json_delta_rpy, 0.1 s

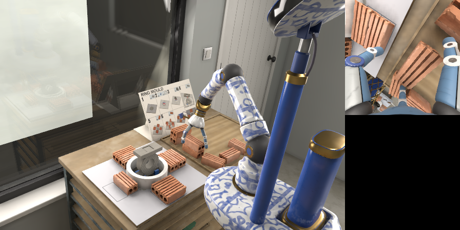R 525 -134 98, 0 34 -94, -1 -94 -34, 142, tips 0 -54 147, 81 47 141, -81 47 141. Base. Camera -384 961 984, 62 -64 -46, -69 -72 7

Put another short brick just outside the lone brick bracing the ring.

{"arm": {"index": {"index_x": -3.0, "index_y": -0.6, "index_z": 1.7}, "middle": {"middle_x": 3.1, "middle_y": -1.0, "middle_z": 1.8}}}
